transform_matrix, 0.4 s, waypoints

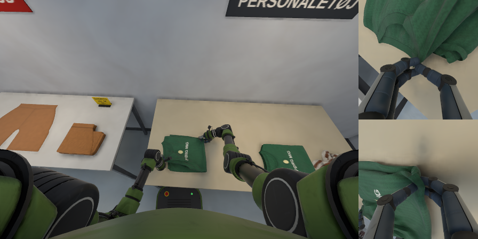R 517 -193 831, 2 33 -94, -4 -94 -33, 0, tips 0 -8 142, 12 9 145, -12 9 145. L 348 123 846, 40 -3 -92, -85 -39 -36, 0, tips 0 2 140, 12 -6 144, -12 -1 143. Base. Head 0 57. Camera 102 0 1809, 54 0 -84, 0 -100 0
right matrix: 0.999 -0.038 0.020 0.517 -0.042 -0.942 0.332 -0.193 0.006 -0.333 -0.943 0.831; gripper: 0.000; thumb: 0.000 -0.008 0.142; index: 0.012 0.009 0.145; middle: -0.012 0.009 0.145
left matrix: 0.347 -0.849 0.398 0.348 -0.921 -0.388 -0.026 0.123 0.177 -0.358 -0.917 0.846; gripper: 0.000; thumb: 0.000 0.002 0.140; index: 0.012 -0.006 0.144; middle: -0.012 -0.001 0.143
base: 0.000 0.000 0.000
head: 0.001 1.002

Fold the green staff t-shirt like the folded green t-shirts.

right matrix: 0.999 -0.038 0.019 0.517 -0.042 -0.942 0.332 -0.193 0.006 -0.333 -0.943 0.830; thumb: 0.000 0.014 0.129; index: 0.012 -0.009 0.136; middle: -0.012 -0.009 0.136
left matrix: 0.347 -0.851 0.395 0.344 -0.921 -0.388 -0.027 0.125 0.176 -0.355 -0.918 0.833; thumb: 0.000 -0.016 0.128; index: 0.012 0.014 0.134; middle: -0.012 0.013 0.135
head: -0.001 1.003
